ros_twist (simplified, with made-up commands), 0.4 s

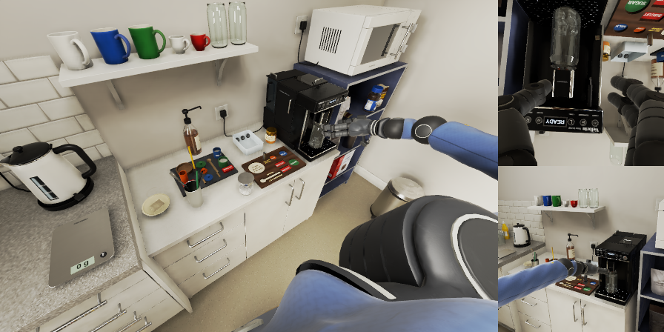R 553 -836 240, 90 -2 -43, 2 100 0, 94, tips 0 -59 177, 15 57 178, -15 57 178. Base. Head -34 44. Camera 118 -57 744, 60 -41 -69, -57 -82 -1

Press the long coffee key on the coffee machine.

twist: {linear: {x: 0.058, y: 0.086, z: 0.172}, angular: {x: 0.00, y: 0.00, z: 0.00}}
gripper: {position: 0.095}
thumb: {thumb_x: 0.000, thumb_y: 0.000, thumb_z: 0.000}
index: {index_x: 0.000, index_y: 0.000, index_z: 0.000}
middle: {middle_x: 0.000, middle_y: 0.000, middle_z: 0.000}
cmd_vel: {linear: {x: 0.000, y: 0.000}, angular: {z: 0.000}}
head: {pan: 0.00, tilt: 0.00}
